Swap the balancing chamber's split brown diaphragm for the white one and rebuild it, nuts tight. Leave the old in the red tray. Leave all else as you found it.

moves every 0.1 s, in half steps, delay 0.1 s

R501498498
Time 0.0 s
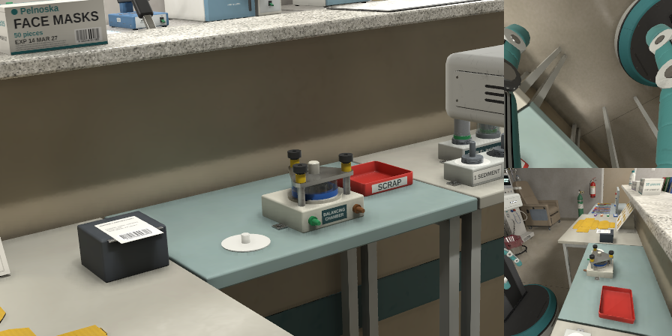C515 R637581617500600500417500444158t500410647i585472647m553573647r447573647l415472647e625436559

B503500500
B512499500
B523497500
B534495500
B542495500
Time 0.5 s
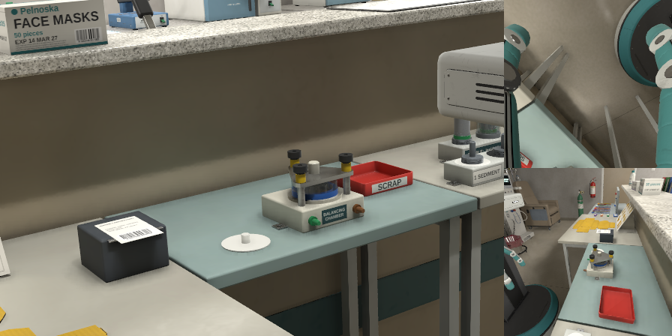C515 R635580622500600500417500444158t500410647i585472647m553573647r447573647l415472647e623436563

B546495501
B546495501
B544494500
B538495500
B529496500
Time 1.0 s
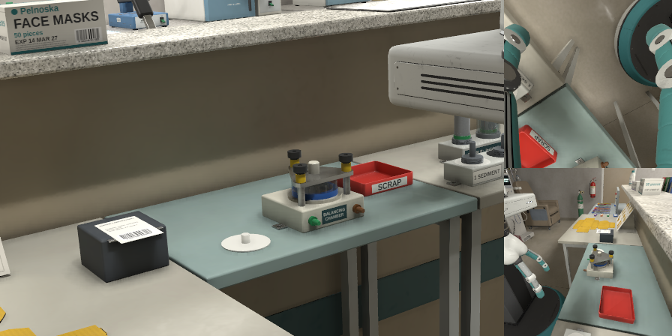C515 R623581645500600500417500444158t500410647i585472647m553573647r447573647l415472647e612436584

B518498500
hold
hold
hold
hold
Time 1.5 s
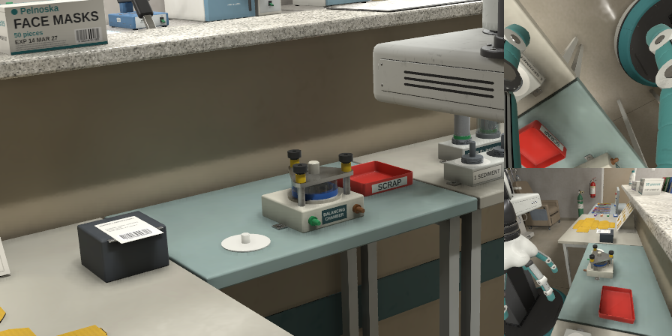C515 R621581650500600500417500444158t500410647i585472647m553573647r447573647l415472647e608436591

hold
hold
hold
hold
R497498497500502500500
R482498496500516500500t500504500i496501500m498497500r502497500l504501500
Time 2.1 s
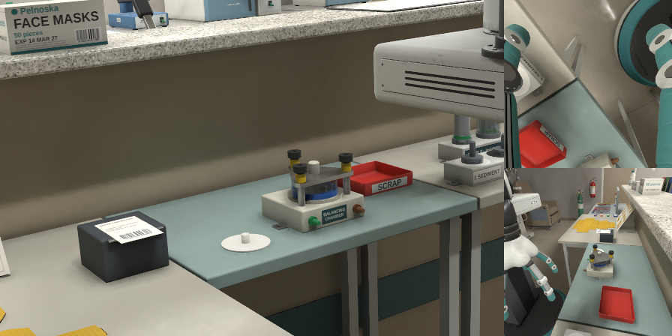C515 R620581650500600500417500444158t500410647i585472647m553573647r447573647l415472647e608436591

R466498495500534500500t500507500i493502500m496494500r504494500l507502500
R443498495500558500500t500510500i491503500m494492500r506492500l509503500
R428498494500576500500t500510500i490503500m494492500r506492500l510503500
R422498494502584501500t500509500i490504500m494491500r506491500l510503500
R427498494502586501500t500506500i490504500m494491500r506491500l510504500
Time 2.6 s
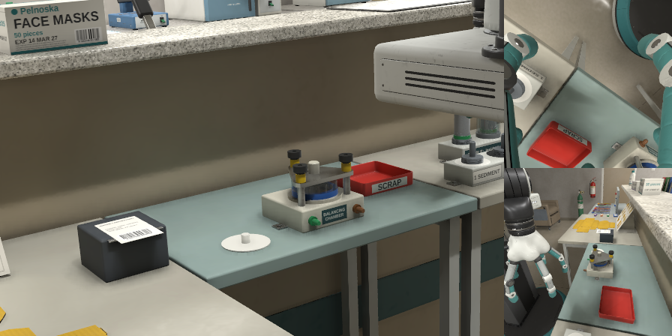C515 R611581649500600500404500473147t500419647i577475647m548566647r452566647l423475647e603435591

R430498495500588500500t500505500i490504500m494491500r506491500l510504500
R433500493499590502500t500505500i490503500m493491500r507491500l510504500
R435500494499590502500t500507500i489503500m493491500r507491500l510503500
R435498494500590500500t500508500i489503500m493491500r507491500l511503500
R437498495500590500500t500508500i489503500m493491500r507491500l511503500
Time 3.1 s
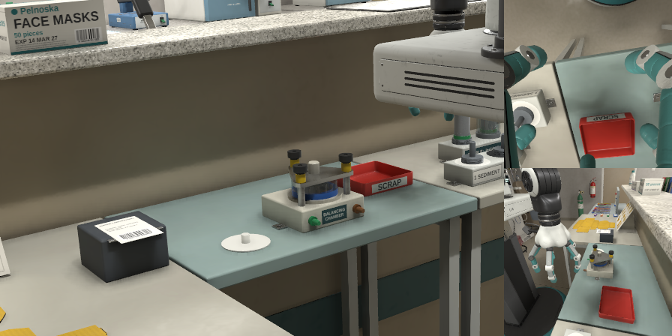C515 R590581648500600500418500558115t500430647i561480647m537551647r463551647l439481647e594434590

R437498493502590501500t500508500i489503500m493491500r507491500l511503500
R439498493501592503500t500509500i489504500m493491500r507491500l511504500
R440498496501592503500t500509500i489504500m493490500r507490500l511504500
R440498496499590502500t500509500i489504500m493490500r507490500l511504500
R439498495500590500500t500509500i488504500m493490500r507490500l512504500
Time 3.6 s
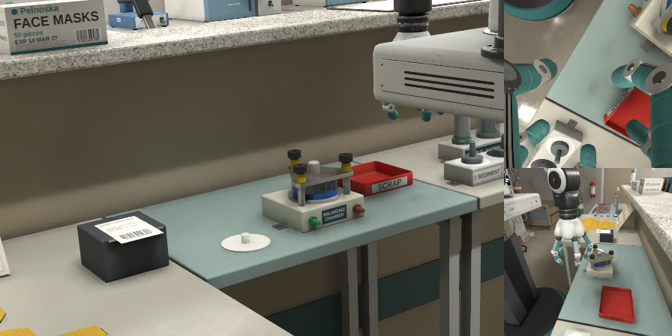C515 R573581647500600500488500599085t500444647i545485647m528538647r472538647l455485647e586435590

R439498495500590500500t500510500i488504500m493490500r507490500l512504500
R441500494499590502500t500511500i493502500m496495500r504495500l511503500
R441500494501590503500t500511499i494502499m496495499r504495499l506502499
R439498495502590501500t500512499i496501499m497496499r503496499l504501499
R437498495500590500500t500512500
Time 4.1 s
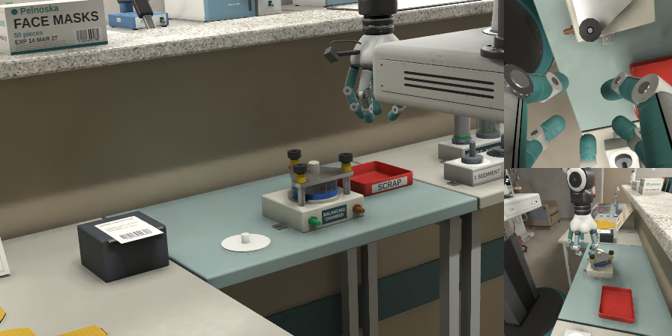C515 R556581646500600500565500576056t500459647i531490647m519527647r481527647l470490647e578436589

R437498495499592502500t500507497i488504495m493490495r507490495l512504495
R435498494499592502500t500499500i499500500m500499500r500499500l501500500
R432498495500590500500t500500501i501500501m501501501r499501501
R430500495500590500500t500505499i496501499m497496499r503496499l504501499
R427506494502590501500t500499500i502499501m502502501r499502501l497499501
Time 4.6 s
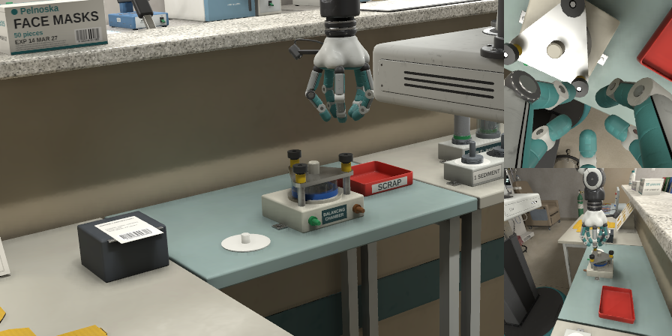C515 R538581645501600500600499503042t500467646i526492645m516522645r484522645l475492645e570439589

R424512495501590503500t500501500
R439520495501574503500
R463526497500552500500t500502501
R486520498500530500500
hold
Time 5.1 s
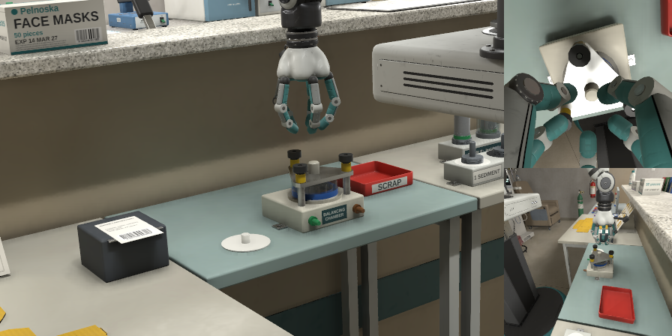C515 R521585643501600500578499438043t500470646i527491646m517523646r483523646l473491646e560444590

hold
hold
hold
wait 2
R504496499
hold
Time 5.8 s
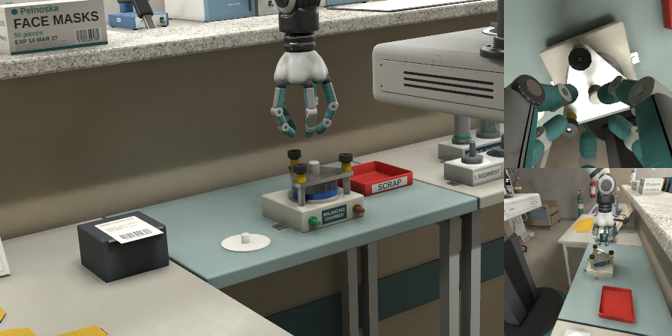C515 R521586643500600500575500434042t500471647i527491646m517523646r483523646l472491646e560445591

hold
hold
R496500513
R488502530
R482516543499502502500
R482532545
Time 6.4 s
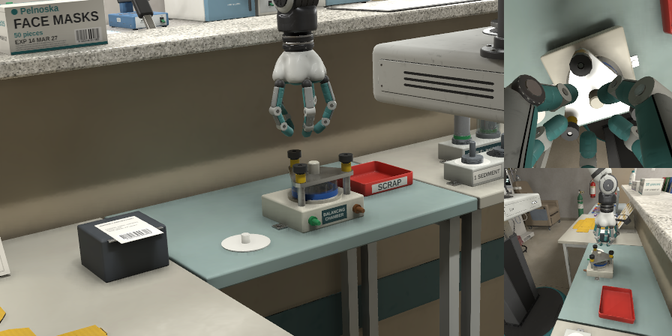C515 R520586646500600500575500434042t500471647i527491646m517523646r483523646l472491646e559447592

R488548532
R495554515
R499546502
R503532499
R503514499
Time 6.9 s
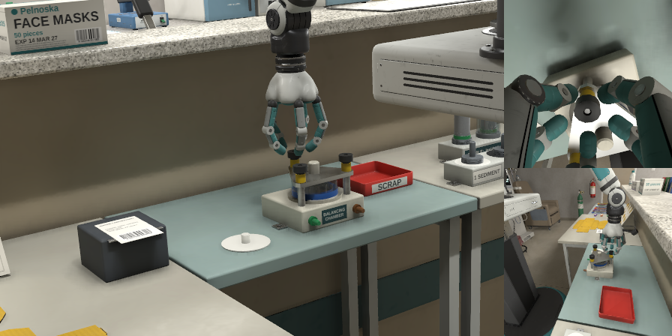C515 R516598653500600499574500433042t500471647i527491646m518523646r483523646l472491646e555457600

R503504499
hold
hold
Rt500504500i497501500m498498500r502498500l502501500
Rt500505500i496502500m497497500r502496500l504502500
R503498499501498498500t500505500r502496500
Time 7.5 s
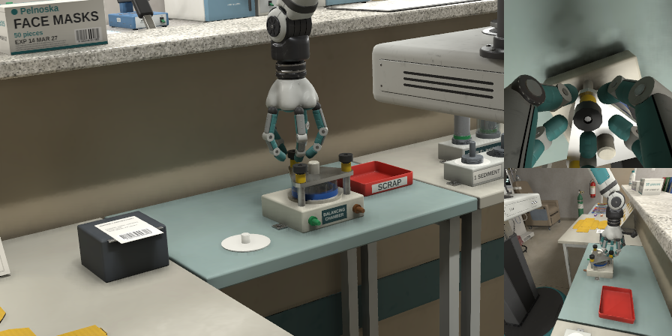C515 R516601653500600500574500433042t500471647i527491646m517523646r483523646l472491646e554459601

Rt500505500i496502500m497496500r503496500l504501500
R503498499500496500500t500505500i496501500m497496500r503496500l504501500
R502498501499494502500t500505500i496501500l504501500
R502498501500488500500t500505500i495501500m497496500r503496500l504501500
R503498499500474500500t500500499i495501500m497496500r503496500l504501500
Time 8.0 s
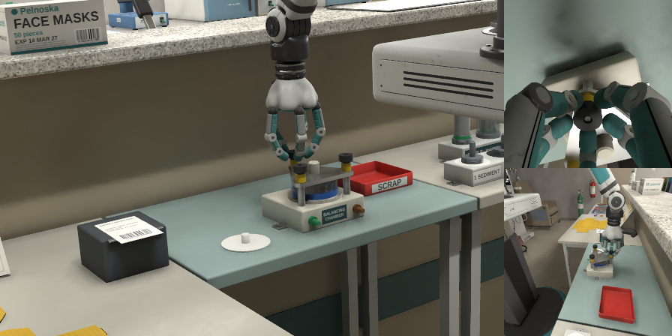C515 R516600653500600500576500435028t500479647i521493646m513518646r487517647l478493646e554459601

R503498499500442500500t500499499i495502500m497496500r503496500l504502500
R503498499500412500500i500500499m500500499r500500499l505502500
R501498498500398500500t500505499i495501498m498497498r503497498l504502498
R503500499499396502500t500509497i490503495m495492495r506493495l508503495
R503498499499394502500t500511496i486504493m492489493r509489493l511504493
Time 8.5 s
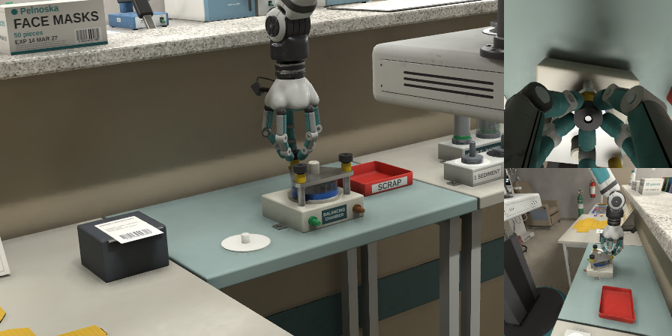C515 R516600653501600500599499489024t500480646i520494647m512517647r488515647l482493647e554459600

R503498499500394500500t500509496i486503493m493489493
R503498499500394500500
R503498499500394500500
R503498499500394500500
R503498499500392500500
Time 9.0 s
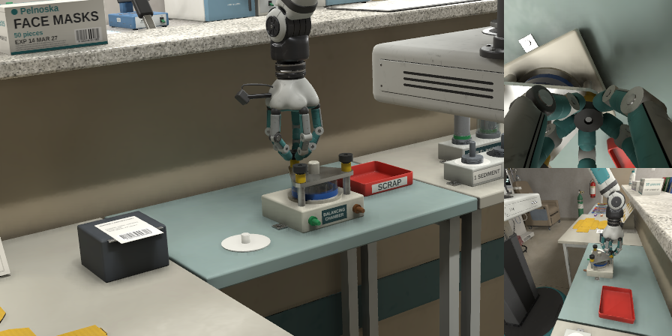C515 R516600653500600500565500576022t500482646i519495647m511516646r488514646l482494646e554459600

R503498499500392500500
R503498499500394500500
R503498499500394500500
R501498498500394500500
R501498498500394500500
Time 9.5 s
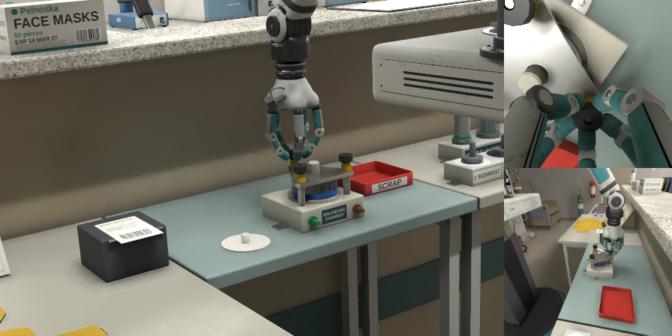C515 R516600653500600500473500596022t500482646i519496647m511516646r488514646l482494646e554459600

R501498498500394500500
R503498499500394500500
R503498499500394500500
R501498498500394500500t500509495i487501493r510491493l510503495
R501498498500394500500
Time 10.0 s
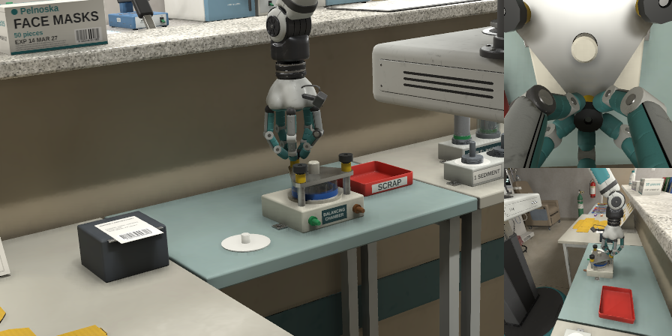C515 R516600653500600500405500532022t500482646i519496647m510516646r488514646l482494646e554459600

R503498499500394500500
R503498499500394500500
R503498497500394500500
R503498497500394500500
R503498499500394500500
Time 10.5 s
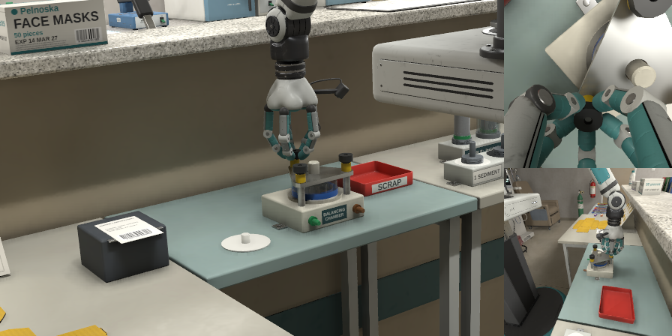C515 R516600653500600500420500440021t500482646i519495646m510516646r488514646l482494646e554459600

R503498499500392500500
R503498497500392500500
R503498499500394500500
R503498499500394500500m493491494l509504495
R503496499500422500500
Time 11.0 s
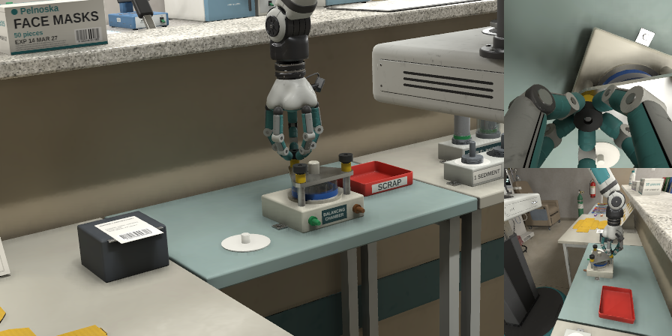C515 R516600653500600500505500400021t500481646i519495646m511515646r488514646l482494646e554459600

R503498499500464500500
R503498499500490500500
Rt500509496i489502495m494492496r509493495l507502497
Rt500507497i491501496m496494497r507494496l505502498
Rt500503498i496501498m498497498r503497498l502501499
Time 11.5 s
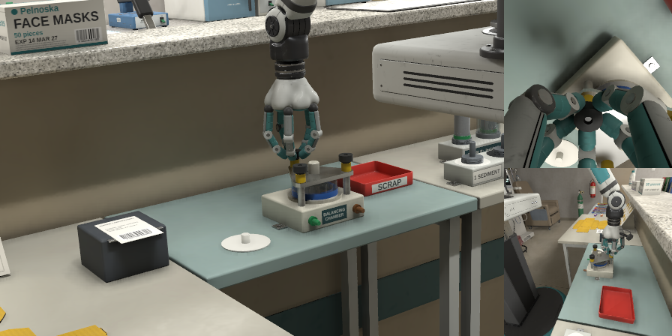C515 R516600653500600500540500409022t500481646i519495647m511516646r488514646l482494646e554459600

R503498499500502500500t500500499i499500500m500500499r500499500l500500499
R503498499500510500500t500499500i500500499r499500500l500500499
R504498499500520500500i501500500m500501500r500501500l499500500
R504498499499546502500t500499500m500501500r500501500
R503498499499580502500i501500500m501502500r499502500l499499500
R502498501500600500500t500497500i503499500m502503500r498502500l498498500
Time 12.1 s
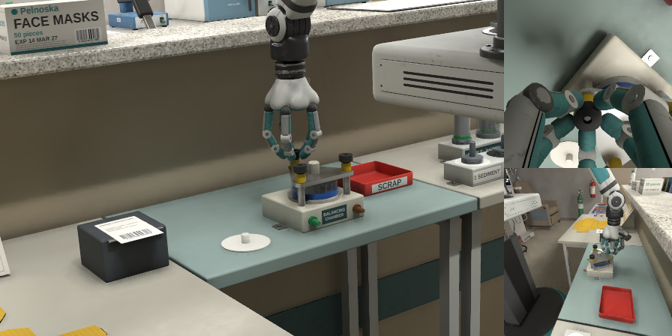C515 R516600653500600500530500405025t500479647i521494647m512517646r488515647l480494646e554459600

R502498501500606500500t500497500m501502500
R503498499500606500500t500498500
R503498499500606500500r499502500l499500500
R503498499500608500500i500499500m501500500
R502498501500608500500l499500500
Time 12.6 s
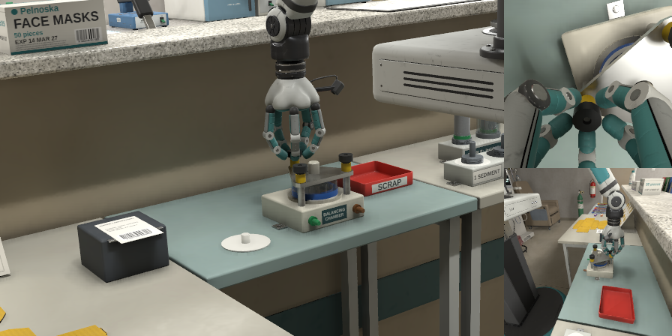C515 R516600653500600500435500424031t500476647i523494647m513519646r486518647l478492647e554459600

R502498501500606500500r500501500
R503498499500606500500
R503498499500606500500m501501501
R503498499500606500500
R502498501500608500500
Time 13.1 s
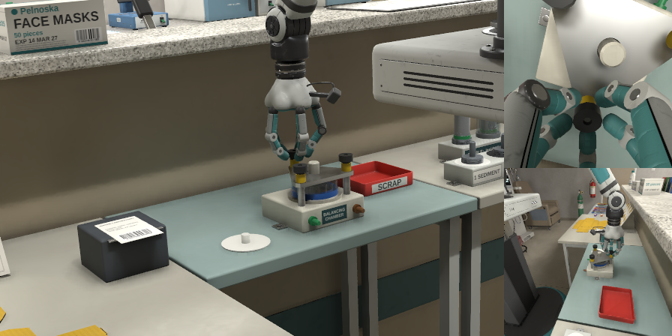C515 R516600653500600500401500512032t500476647i523493647m514519646r486519647l477492647e554459600

R503498499500608500500
R503498499500606500500
R503498499500606500500
R502498501502606501500
R502498501502606501500
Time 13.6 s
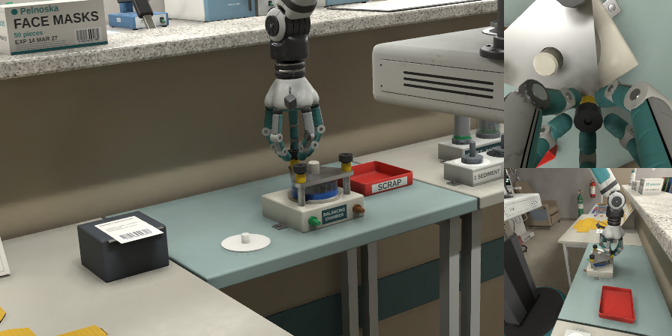C515 R516600653501600500455501589033t500476647i523493647m515520647r486519647l477492647e554459600

R503498499499606502500
R503498499499608502500
R504498499500608500500
R503498499500606500500
R503498499500606500500
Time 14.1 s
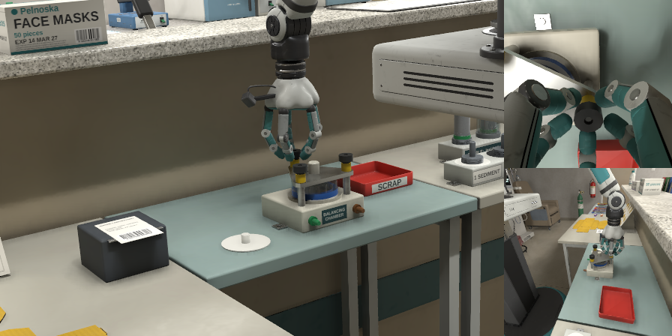C515 R516600653500600500550500587033t500476647i523493647m515520647r486519647l477492647e554459600

R503498499500606500500
R502498501500606500500
R502498501500588500500
R503498499500546500500
R503498499
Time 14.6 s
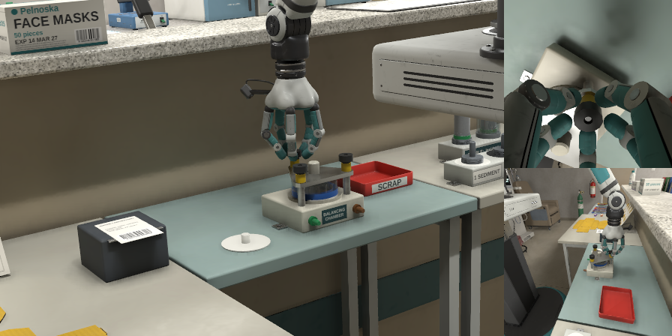C515 R516600653500600500599500512033t500476647i523493647m515520647r486519647l477492647e554459601

hold
hold
Rt500503500i497501500m498497500r502497500l503501500
R503498499502498501500t500505500i495501500m497495500r503496500l505502500
R503498499500490500500t500505500m496495500r503496500
R503498499500478500500t500505500i494502500m496495500r504496500l505502500
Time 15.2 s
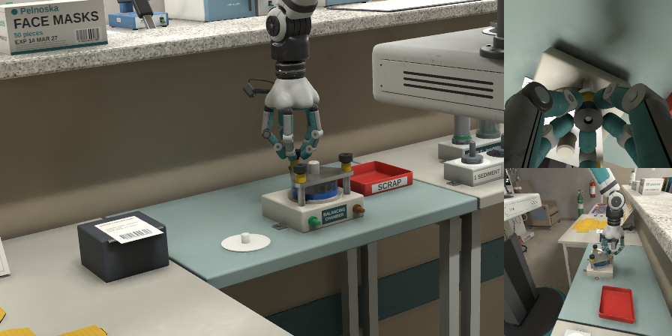C515 R516600653500600500600500508027t500479647i520493647m513517647r487517647l480493647e554459600

R503498499500446500500t500500499i499500500m499499499r504496500l505502500
R503498499500416500500t500502499i497501499m498496498r502498499l503501499
R503500499500400500500t500506497i492502496m495492495r504494496l507503496
R502500501500396500500t500509496i487503493m492488493r506491493l510504493
R502498501500396500500t500509496i486503492m491486492r508490493l512505493
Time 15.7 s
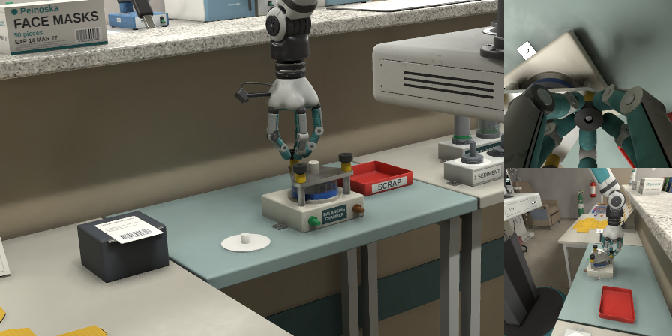C515 R516600653500600500575500567023t500481647i519495647m511517647r489515647l482494647e554459600

R503498499499396502500m492487492
R503498499499396502500
R503498499500396500500m493487493
R503498499500394500500l511506494
R501498498500394500500
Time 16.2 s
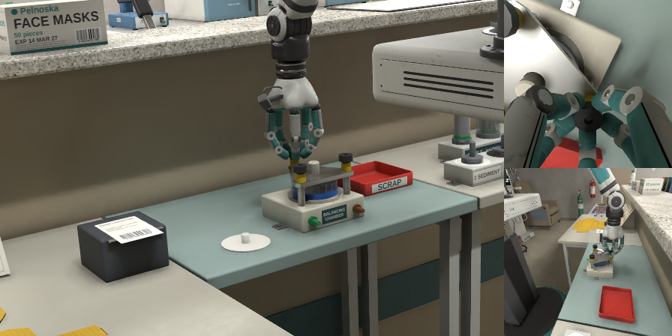C515 R516600653500600500488500599022t500481646i518495647m511516647r489514647l483493646e554459600

R503496499500396500500
R503496499500396500500
R503498499500396500500
R503498499500396500500
R503498497500396500500
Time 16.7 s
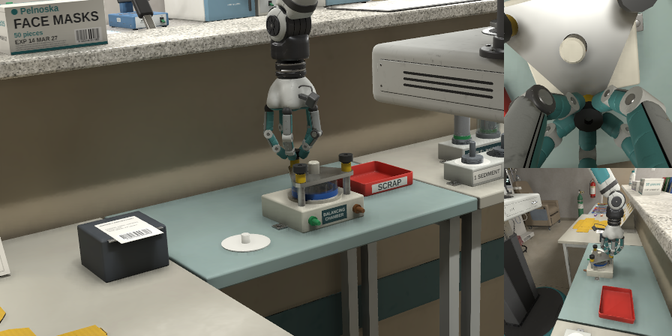C515 R516600653500600500412500548022t500481646i518495646m511516647r489515647l482494646e554459600

R503498497500396500500
R503498497500396500500
R503498497500396500500i487501494l511507493
R503498497500396500500
R503498497500396500500
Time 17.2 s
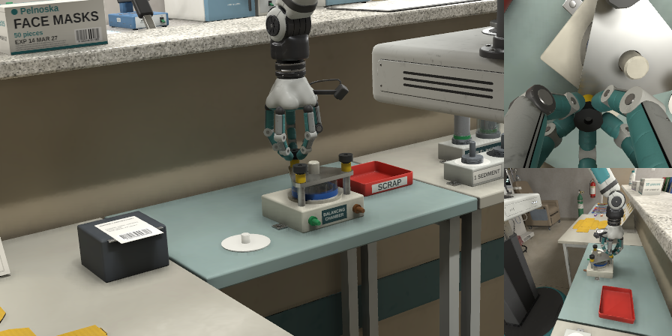C515 R516600653500600500407500464022t500481646i518495646m511516647r489514647l482494646e554459600

R503498497500396500500
R503498497500396500500
R503498499500394500500
R504498499500394500500
R504498499500396500500
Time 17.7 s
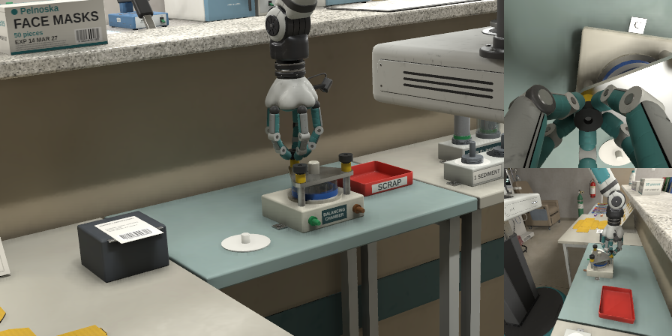C515 R516600653500600500485500401022t500481647i518494647m511516647r489514646l482494646e554459600

R504498499500404500500
R503498499500438500500
hold
hold
R504498499
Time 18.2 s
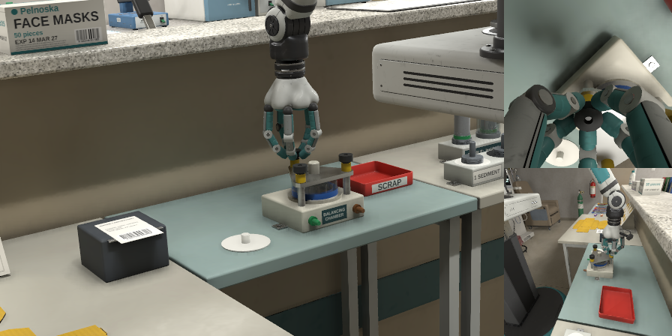C515 R516600653500600500540500408022t500481647i518494647m511516647r489514646l482494646e554459600

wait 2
Rt500504498i493502497m496493497r504495497l506503497
R504498499500504500500t500500499i499500500m500499500r500499500l501500500
R504498499500514500500t500499500i501500500m500501500r500501500l499500500
R503498499500528500500m500501500r500501500
R503498499500560500500t500499500i501500499m501501499r500501499l499500499
R503498499500590500500r499501499
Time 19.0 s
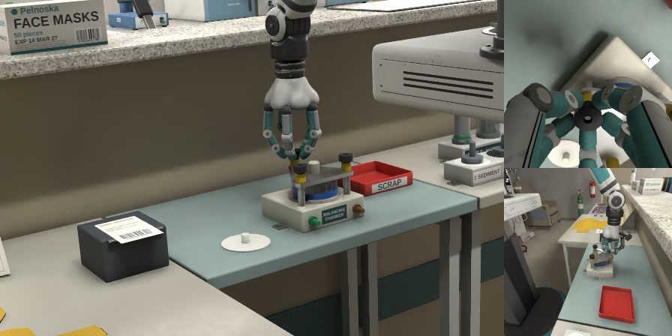C515 R516600653500600500530500405025t500479647i520493647m512517648r489516647l481493647e554458600

R504498499500604500500t500496500i504499500m502503500r497503500l496499500
R504498501500606500500t500496499m502503500r496503500
R502498501500606500500t500497500i503499500l497499500
R500498500502606501500t500499500m501502500r499501500l499499500
R501498498502606501500t500501500m501501500
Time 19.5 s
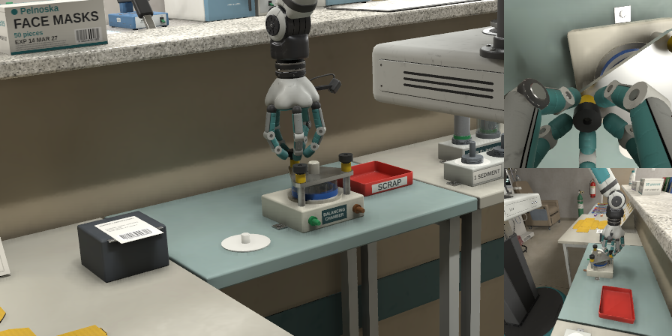C515 R516600653501600500452500412032t500475647i523492647m514519647r486519647l477493647e554459600

R503498499500606500500
R503498499500606500500m500499500
R502498501500608500500
R503498499499608502500
R504498499499606502500
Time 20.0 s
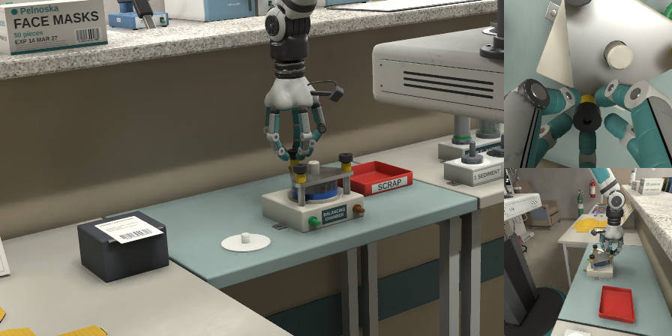C515 R516600653501600500400501501033t500476647i524492647m515520647r485519647l477492646e554459600

R504498499500606500500
R502498501500606500500
R500498500500606500500
R503498499500608500500
R503498499500608500500
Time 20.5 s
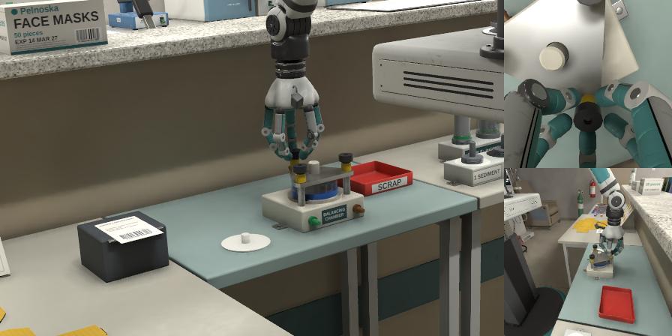C515 R516600653500600500445500583033t500476647i524492647m515520647r485519647l477492646e554459600

R503498499500606500500
R503498499500606500500
R503498499500606500500
R502498501500606500500
R502498501502606501500
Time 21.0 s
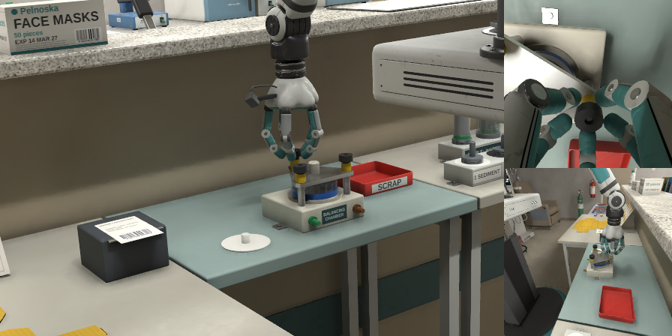C515 R516600653500600500530500595033t500476647i524492647m515520647r485519647l477492646e554459600

R503498499502608501500
R503498499500608500500
R503498499500604500500
R503498499500570500500
R503498499500530500500
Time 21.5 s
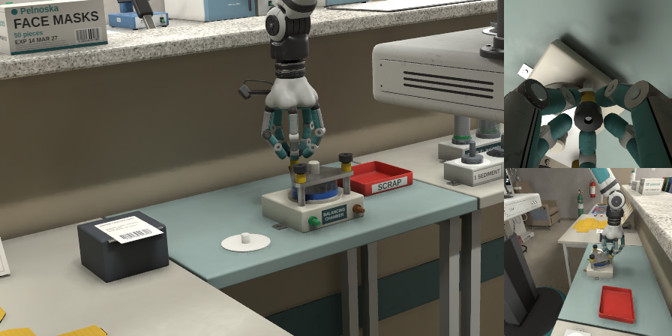C515 R516600653500600500598500519033t500476647i524492647m515520647r485519647l477492646e554459600

hold
hold
Rt500501500i499501500m499498499r501500500
R502498501499496502500t500504500i496502500m496496499r503497500l504502500
R502498501499488502500t500505500i495502500m496495500r503496500
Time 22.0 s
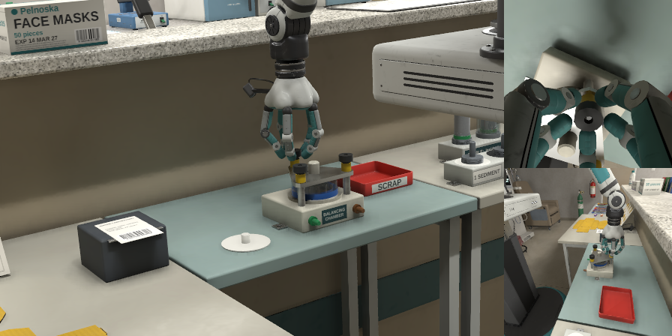C515 R516600653500600500600500506033t500476647i523492647m514519647r485519647l477492646e554459600

R503498499502478501500t500505500i495502500m497496500r503496500l504502500
R503498499502448501500t500505500i495501500m501500500r503496500l505501500
R503498499500416500500t500500499i495502500m501500499r503496500l505501500
R503498499500398500500t500499499i499500499r500500499l503501500
R503500499500396500500t500505498i494501497m496493497r504496497l504502497
